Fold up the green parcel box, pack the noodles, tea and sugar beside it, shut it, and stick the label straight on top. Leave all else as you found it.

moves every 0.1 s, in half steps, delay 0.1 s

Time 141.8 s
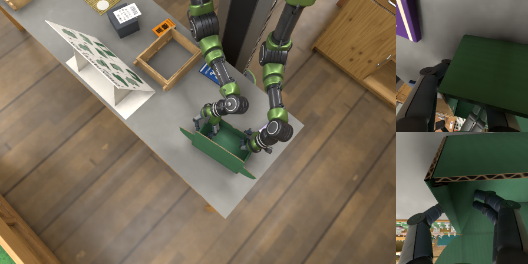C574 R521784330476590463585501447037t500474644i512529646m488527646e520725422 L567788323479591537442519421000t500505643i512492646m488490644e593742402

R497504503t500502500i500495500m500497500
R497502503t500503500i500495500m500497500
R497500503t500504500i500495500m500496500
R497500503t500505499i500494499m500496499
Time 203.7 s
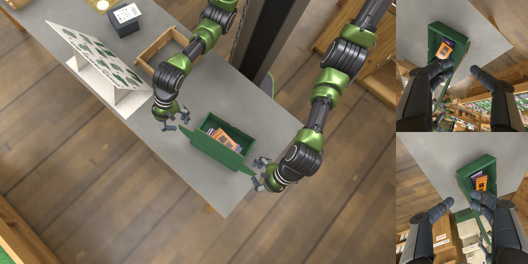C574 R495735323535593488577479561029t500476645i512523646m488523647e532699413 L563735278476593528475522406029t500524645i512478646m488477646e621674356

hold
hold
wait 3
R503496503 L506498502
hold
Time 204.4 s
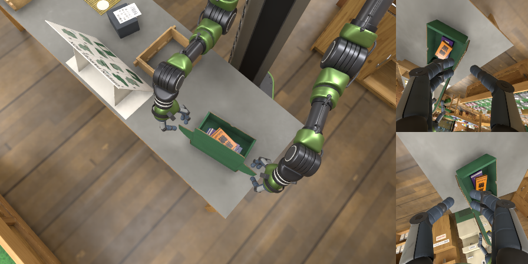C574 R495735323535593488577479561029t500476645i512523646m488523647e532699413 L563735278475593528474521406029t500524645i512478646m488477646e621674356

hold
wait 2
R506506500 L500504506
R508514499 L499514507
R515530497 L495528512
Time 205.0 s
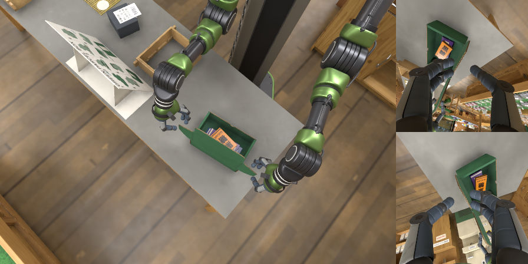C574 R495735323535593488577479561029t500476645i512523646m488523647e532699413 L563735278475593528474521406029t500524645i512478646m488477646e621674356

R518542497t500504500i500496500m500496500 L491542516t500496500i500503500m500503500
R522550495i500495500m500495500 L489548517t500495500i500504500m500504500
R522550495t500505500m500495500 L489550519t500495500
R520540498t500504500i500495500m500495500 L493540515t500495500i500504500m500504500
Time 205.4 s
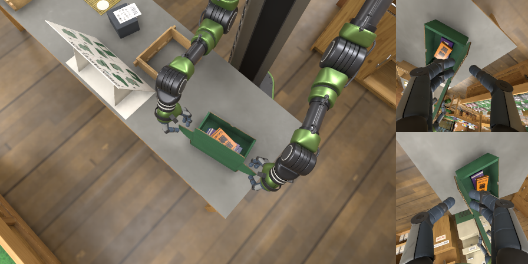C574 R497740322535593488577479560024t500479645i512520646m488520647e533700414 L562741279475593528474522406025t500521645i512480646m488479646e620674357

R514528499t500504500i500495500m500495500 L495528512t500495500i500504500m500504500
Rt500504500i500495500m500495500 Lt500495500i500504500m500504500
Rt500504500i500495500m500495500 Lt500495500i500504500m500504500
Rt500504500i500495500m500495500 Lt500495500i500504500m500504500
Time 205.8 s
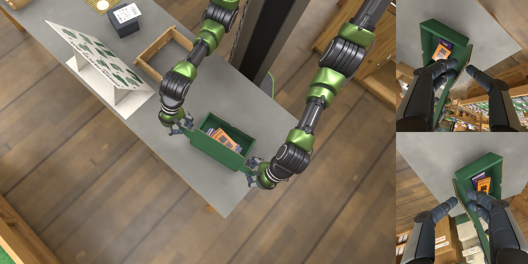C574 R500746322535593488577479561013t500484645i512514647m488514647e534700415 L561746281475593528474522406013t500515645i512485646m488484646e620674357

Rt500504500i500495500m500495500 Lt500495500i500504500m500504500
Rt500504500i500495500m500495500 Lt500495500i500504500m500505500
R503498503t500499500i500495500m500499500 L503498505t500497500i500504500m500499500
R509498508500502500500t500499500i500495500 L507498511500496500500t500501500i500504501m500499500
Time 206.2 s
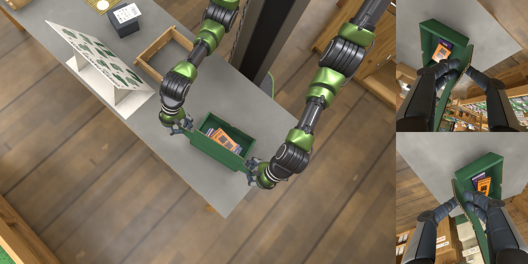C574 R500746322535593488577479561005t500488646i512508647m488511647e534700415 L561746281475593528474521406005t500510646i512489646m488486647e620674357

R515498513500508500500t500507497i500496498m500493497 L509498521500490500500i500504500
R523498519500524500500t500515494i500492496m500487495 L512498532500476500500i500505500
R530498523500542500500t500517492i500491495m500486494 L513498540498458499500t500494498i500503499m500504499
R533496523502564501500t500516492i500492495m500484493 L512498542498436499500t500486494i500507496m500509496
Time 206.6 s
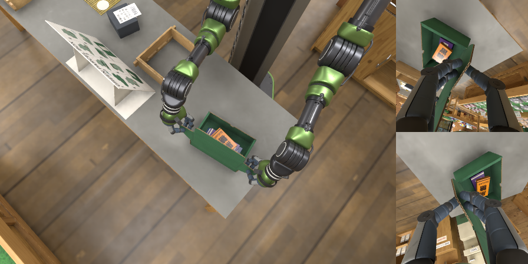C574 R502746323534593486580478556000t500490645i512503645m488510647e536701419 L561746284473593526481521404005t500512646i512494647m488485647e622680363

R536496520502582501500t500516492i500491495m500483492 L507498541498420499500t500481491i500509494m500513494
R536496513500592503500 L499498538500408500500t500482491i500510495m500514494
R536498507500596503500 L492498538500404500500t500482491m500514495
R537498500500598503500m500487494 L484496534498402499500
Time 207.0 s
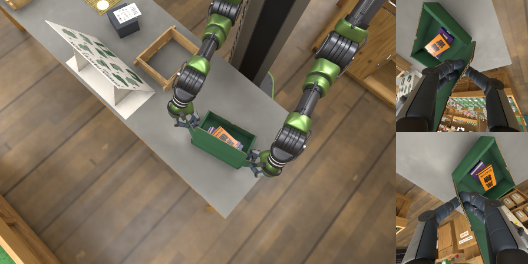C574 R507746326526593475596479518000t500491644i512504645m488507646e540701425 L563746289466593513521521405000t500508645i512496645m488488645e624687373

R535498496500598503500 L481496531498400499500m500513495
R535498490499598502500i500488494m500489495 L478496529498402499500i500510495m500512495
R533498489499596502500 L477498527497404500500
R533500492496584502500 L479500527496416502500
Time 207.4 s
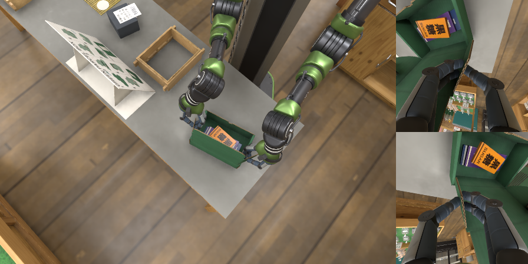C574 R511746326511594466595480474000t500491644i512505645m488506646e540701424 L561746293464593497561521423000t500508645i512496645m488490646e622688377

R531502498493570505500 L485502527493430505500
R531508510485548508500 L497506531488450511500
R532514524477530512500 L509514536480470517500
R533524539469512515500 L521524544472486524500
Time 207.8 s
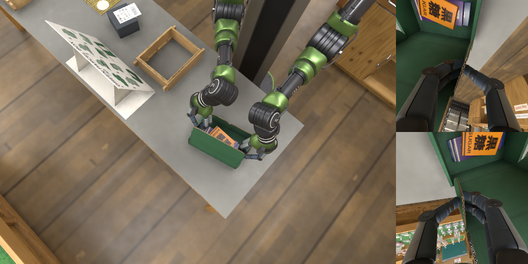C574 R514747325494592462577480440000t500491644i512505645m488505646e541701421 L558747296467592480586520453000t500508645i512495645m488490645e619689381

R534530547462500520500 L528532547464500527500
R534538550461490524500 L532540549461510527500
R531542550463484529500i500486493m500491496 L533546544459516523500
R525540542468478528500 L531546534463520519500t500484492i500513494m500511496
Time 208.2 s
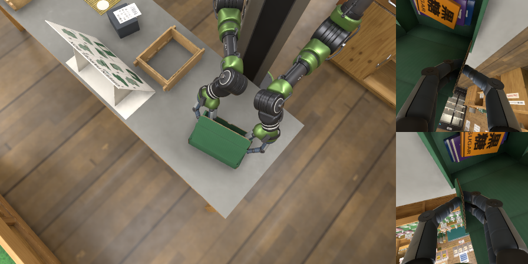C574 R518750331483583447576477440000t500491644i512505645m488505645e542701436 L562750303458583463585523453000t500507644i512495645m488490645e630696394

R518536534475476526500 L526542528468522512500
R513526522484480518500 L518534518476518506500
R510518513491486513500 L514528512485512503500
L509518508492508501500t500487493i500516492m500511495
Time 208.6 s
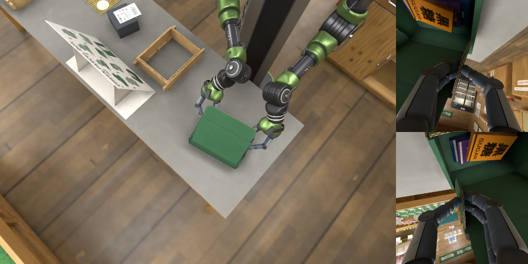C574 R521755337478571433585481451000t500491644i512506646m488505645e540699450 L565754307447571454578520441000t500505644i512493646m488489646e640700404

Ri500485492 L506514502
Lt500487494i500518491
hold
hold
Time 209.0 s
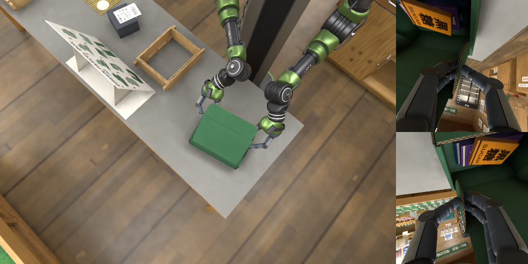C574 R521756337478569431587482454000t500491644i512506646m488505645e539699451 L566755308445569453576518437000t500505643i512492646m488490645e642701406

R501498496503500497500 L501506498504500498500
R500494494505500494500t500515493i500484491m500492497 L497500497507498495500
R495486490509502489500 L492492494512496492500
R492482488513502485500 L488486492518492489500
R492480488514504483500 L484484491519490490500
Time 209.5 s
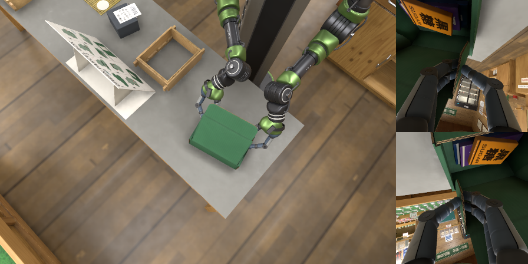C574 R521756337479571433586481453000t500491644i512506646m488505646e540699450 L565755307447571454577518439000t500505644i512492646m488490645e640700404

R493480489513504485500 L481484494519486493500
R497486492509504489500 L482488500517482499500
R500492497505504494500 L482494506512478505500
R503502505498502499500 L487504512503480508500
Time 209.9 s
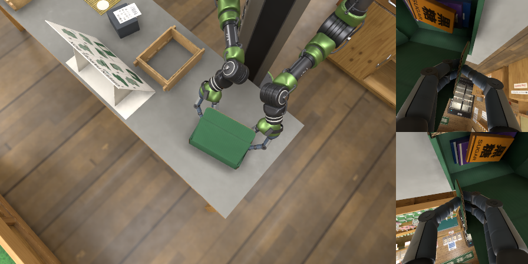C574 R520753335483576438584478450000t500491644i512505645m488506646e541700447 L564752306453577457583521448000t500506644i512493646m488490645e636699400

R507510511492500503500 L494510519495486512500
R510518519485498508500 L502518523487494512500i500518490m500509496
R512524520482496511500 L508522525484502513500
R512524520482494511500 L510524522481506510500
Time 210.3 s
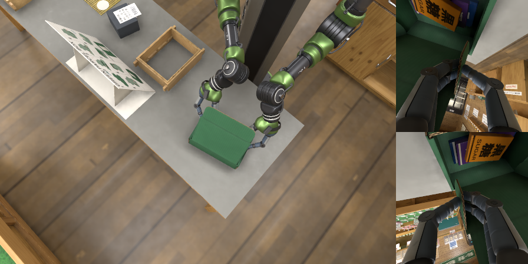C574 R520755336481573435584477450000t500491644i512505645m488505646e540699450 L563753308452573451585525454000t500506644i512493646m488491645e638700403

R509522518485492511500i500483490 L509522518484508507500
R507516514 L505516512488508505500
L502512510
hold
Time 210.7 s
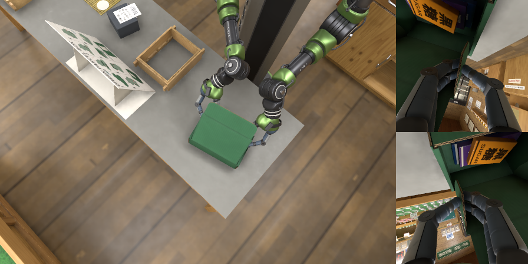C574 R521758339479567429586479455000t500491644i512505645m488505646e539698454 L564756310448566447583524449000t500506644i512493646m488491645e641701407

R503502503499498502500
L499504504
hold
hold
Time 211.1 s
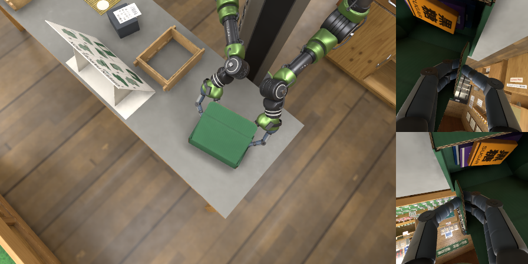C574 R521758339479566428587479455000t500491644i512505645m488505646e539698455 L565756310447565446582524448000t500506644i512493646m488491645e642701407

hold
Lt500493497i500510495m500504498
Lt500501500i500501500m500501500
Lt500501500i500498500m500499500
Lt500502500i500497500m500497500
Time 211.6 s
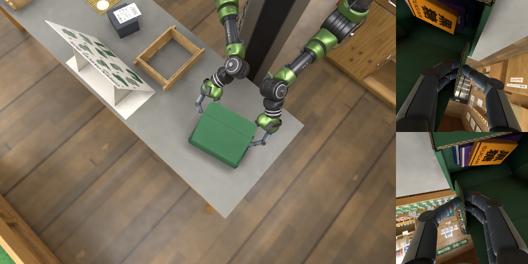C574 R521758339479566428587479455000t500491644i512505645m488506646e539698455 L565756310447566446582524448000t500508645i512492646m488490645e642701407

Rt500514493i500482489m500493497 Lt500503500i500496500m500496500
Lt500509500i500491500m500491500
Lt500520500i500483500m500483501
Lt500524499i500482500m500483501
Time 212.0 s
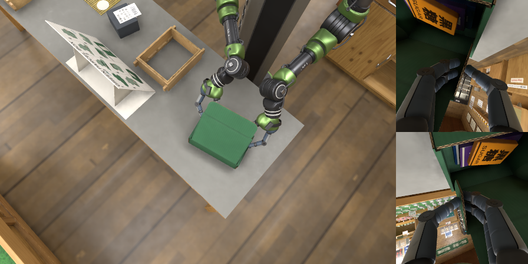C574 R521758339479566428587479455000t500491644i512505645m488506646e539698455 L564757310447566447582524448019t500518645i512483646m488481646e642701407

Lt500516500m500489501
Lt500505500
Lt500498501
hold
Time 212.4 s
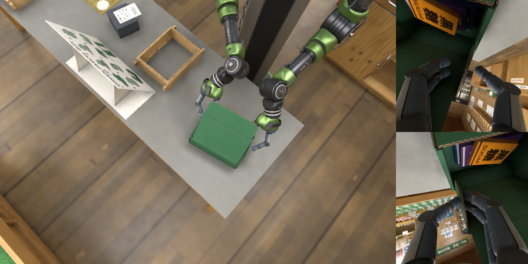C574 R521758339479566428587479455000t500491644i512505645m488506646e539698455 L564757310447566447582524448045t500533645i512471646m488471647e642701407

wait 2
L503498503
L505496504498500499500
L512488510498504496500
L522476521497506495500
L537462531498510493500
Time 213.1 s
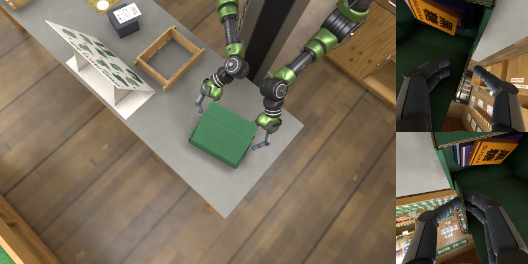C574 R521758339479566428587479455000t500491644i512505645m488506646e539698455 L565756311447566447582523447044t500531646i512470646m488471647e642701407

L551450538497514492500
L569448530498514490500
L583454510497512492500
L585456486501506498500
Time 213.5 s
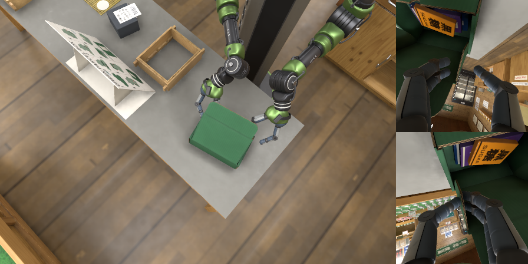C574 R521758339479566428587479455000t500491644i512505645m488506646e539698455 L573749316447568450579519441044t500531646i512470646m488470647e649701414

Rt500513495i500482489 L578450464509498511500
L548428456523484525500
L507404461537468542500
L457388476549452557500
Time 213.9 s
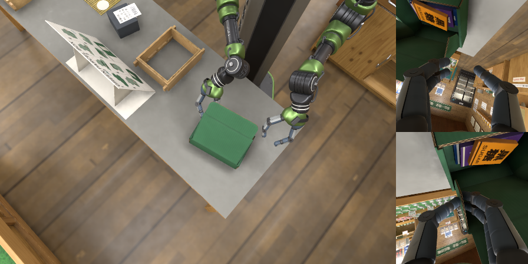C574 R521758339479566428587479455000t500491644i512505645m488506646e539698455 L583739310443567453579531448044t500531646i512470646m488470647e651701416

L413384494557438569500
L385396512557430575500
L366412528553426579500
L367440536548428580500
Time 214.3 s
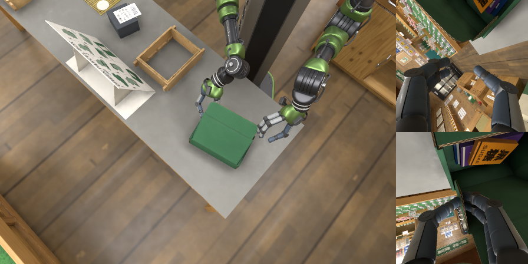C574 R521758339479566428587479455000t500491644i512505645m488506646e539698455 L568722310435557450570570489044t500531646i512470646m488470647e643701406

L380470539540434579500
Rt500507498i500490495m500496499 L408500540531446571500
Rt500500499i500500501m500499500 L444526541521462555500
Rt500498500i500502500m500501500 L476538540513476537500
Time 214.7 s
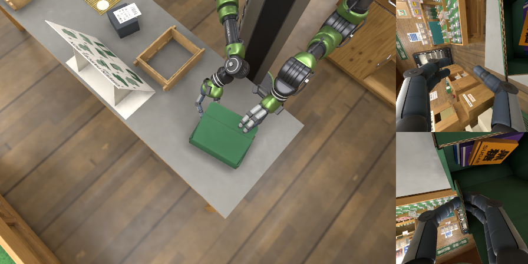C574 R521758339479566428587479455000t500490644i512505645m488507647e539698455 L552719315434542438537590522044t500531646i512470646m488470647e641700406

Rt500497500i500503500m500503500 L499542538507488522500
R502492507t500497500i500504499m500504499 L508536531
R501480517503498500500t500492500i500510500m500510500 L509526521t500501500
R500464534504494501500t500482500i500518501m500518500 L505516512
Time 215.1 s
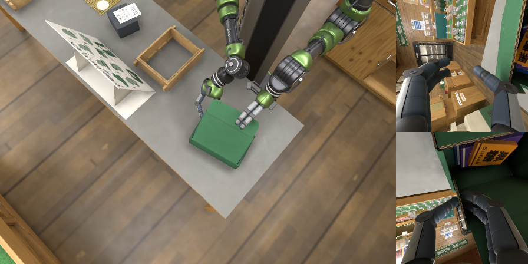C574 R521758339479566428587479456007t500485645i512508645m488510646e539698455 L551724320434539436528592527043t500530646i512470646m488470647e644701409

R501450551507492504500t500480501i500519502m500519501
R490442565506492505500t500489500i500514501m500514500
R472444570505492504500t500497500m500510500
R450460568507496498500t500501500i500504500m500507500 Lt500502500
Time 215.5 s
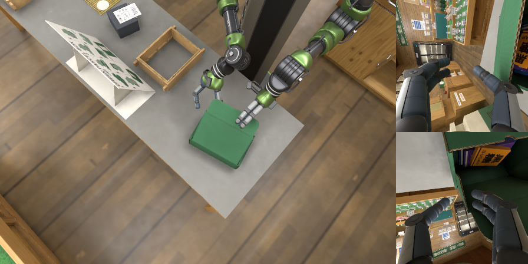C574 R521751347481568429589482458043t500468645i512527646m488528647e538696462 L551725321434538436527592527042t500530646i512470646m488470647e646701410

R432482558512498489500
R432516539526500470500m500502500 Lt500503500
R446554514540500444500m500499500
R467588498544492417500m500497500
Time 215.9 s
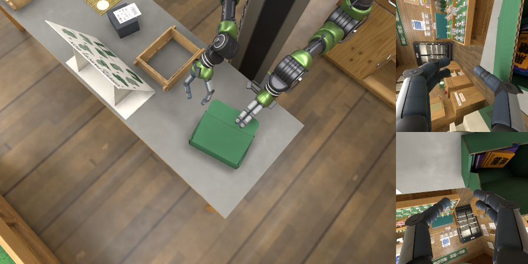C574 R511751356490578438587476457046t500469645i512530646m488533647e549694466 L552725321434538436527592527044t500531646i512470646m488470647e646701411

R487610494540480395500
R502618504522468382500
R513612516500460379500
R515590523484464392500
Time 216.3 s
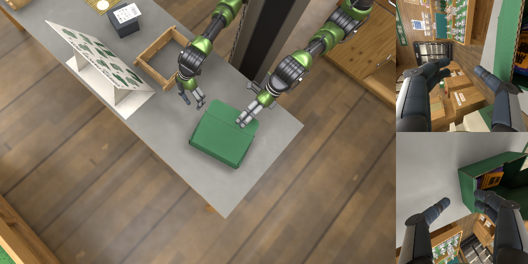C574 R511769356544577454567438459044t500469645i512530646m488531647e551700442 L552725321434538436527592527045t500532646i512470646m488470647e646701411

R513562519478472418500 Lt500500499
R508534512480482446500
R505516507488490471500
R505506504
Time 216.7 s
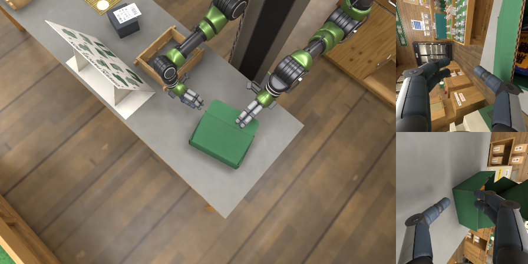C574 R513776358573551455544414473044t500469645i512530646m488531647e543701431 L552725321434539436527592527044t500532645i512470646m488470647e646701411

hold
Lt500500501
hold
hold
L497498500500500500500
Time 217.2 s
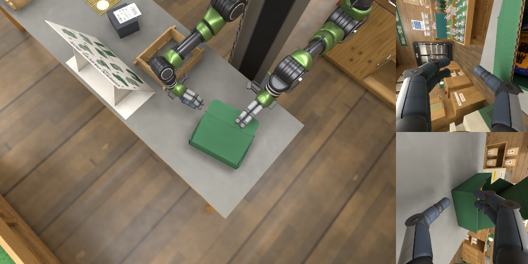C574 R514777358575548455541412475044t500469645i512530646m488531647e541701429 L552725321434538436527592527044t500532645i512470646m488470647e646701411

L490496499501500498500t500499500
R507500495 L477492496505498494500
R518500489 L467488496508496491500
R531500476500498500500 L457486498509496489500
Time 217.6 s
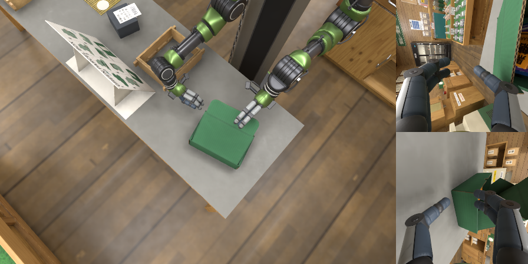C574 R514777358575548455542413475044t500469645i512530646m488531647e541701429 L550725321435541436529591529044t500531646i512470646m488470647e644701410

R541500467500496500500 L455488504508496491500
R545500465 L451490514
R542500470500496500500 L455494519
R531500479 L459496520501500498500
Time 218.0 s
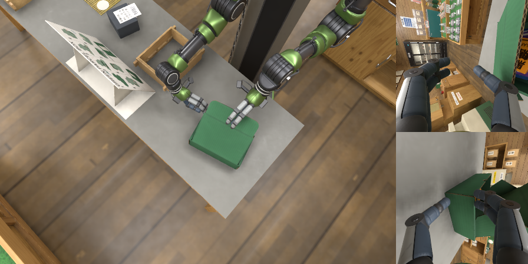C574 R520777353576549456542413476044t500469645i512530646m488531647e541701429 L543724321438546437532589533043t500531646i512470646m488470647e638700405

L469496518
R510500495 L478498513
L488498508
hold
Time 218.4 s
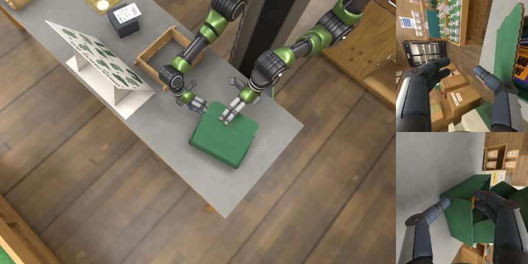C574 R522778351576548457542413476044t500469645i512530646m488531647e541701429 L537723323438547437533588533043t500531646i512470646m488470647e634699403

hold
Lt500501500
R502498501
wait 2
R498498496
R495500490
R491500482
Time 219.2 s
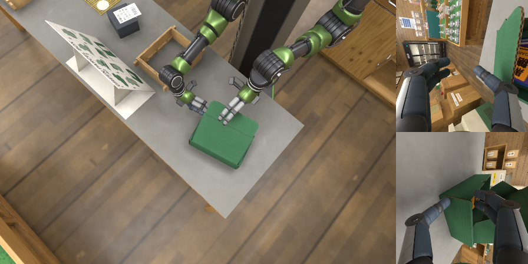C574 R522777351576548457542413476044t500469645i512530646m488531647e541701429 L537723324438547437533588533044t500531646i512470646m488470647e634699403

R488502477 L505500504
R490508478 L507506511501500498500
R495516485 L511512518505500497500
R497520492 L517522530508500494500
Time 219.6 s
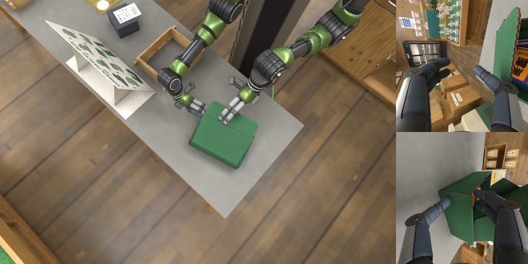C574 R521778348576548457542412476044t500469645i512530646m488530647e538701426 L537724324438547437533588533044t500531646i512470646m488470647e634699403

R500520497 L523530538511500491500
R501514498 L525538545514500486500
Ri500499500 L525544545518500482500
L522552539524500475500
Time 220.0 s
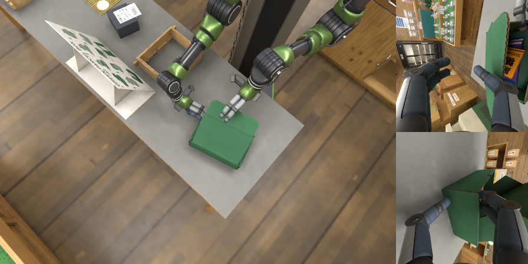C574 R520781347576548457542412476045t500469645i512531646m488530647e537701424 L540728329440553440537585538043t500531646i512470646m488470647e636700405

R500500500i500498500 L515560531529500472500
L509564521533500468500
L502566510534500466500t500503500
L497564497534500466500t500504500
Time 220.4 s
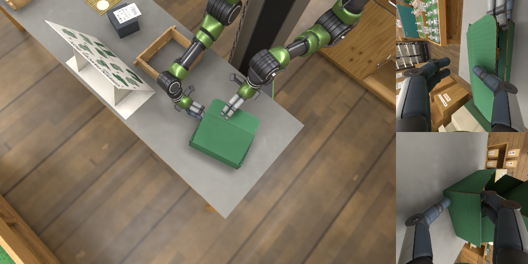C574 R520782347576548457542412476045t500469645i512531647m488530647e537701424 L542736334449568448548573549041t500529645i512470646m488470647e632699403

Ri500498500 L492560488532500469500t500505500
Ri500498500 L490548484522500477500
L491540482512500489500t500504501
R500492503i500498500 L495530485499500502500
